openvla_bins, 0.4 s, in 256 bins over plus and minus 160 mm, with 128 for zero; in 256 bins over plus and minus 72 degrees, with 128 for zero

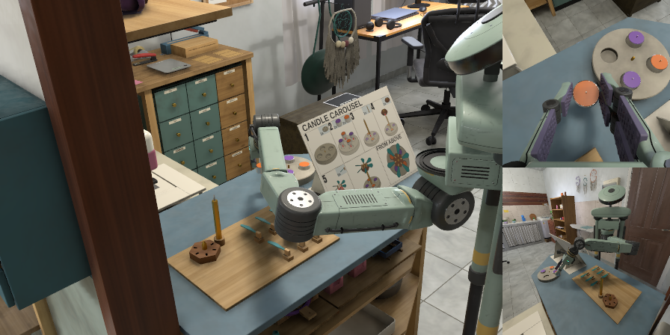R 33 -17 1692, -3 39 92, 99 -14 9, 36. Base. Camera 883, -7 -88 -46

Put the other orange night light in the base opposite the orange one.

147 99 182 130 153 141 50 128 128 128
